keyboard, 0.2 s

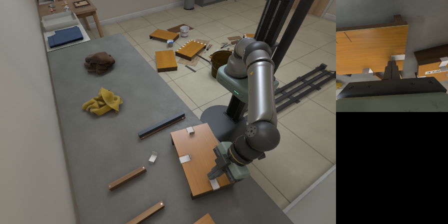R 127 578 204, -47 87 -14, 28 0 -96, 0. Base. Camera 1496, -3 76 65, 100 4 0

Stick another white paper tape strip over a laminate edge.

> f2 z20
